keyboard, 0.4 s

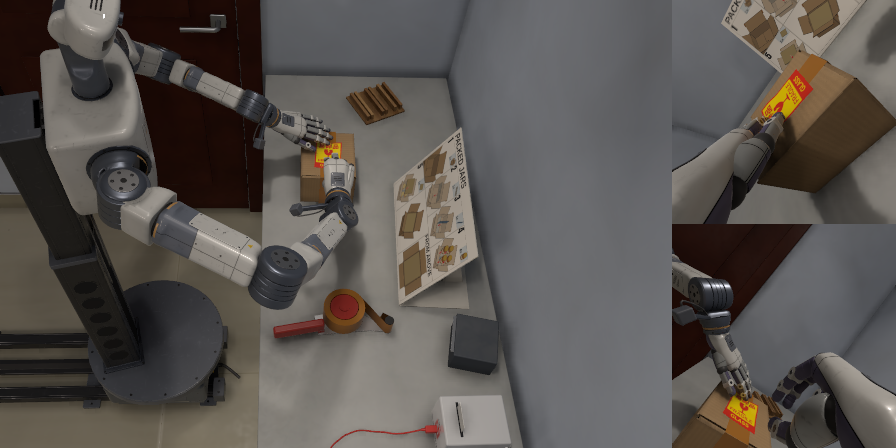R 75 1319 1102, 0 74 67, -1 -67 74, 16, tips 15 31 124, 24 62 126, 6 62 125, -10 40 66, -21 39 60. L -22 1450 1315, 7 96 27, -100 7 -1, 29, tips 55 -104 74, 26 -143 97, 5 -152 103, -17 -145 98, -40 -123 85. Base. Camera 1550, 6 81 58, 100 -7 0

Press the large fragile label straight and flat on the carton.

R> r1 s3 x1 L> x15 middle 0 -3 -2
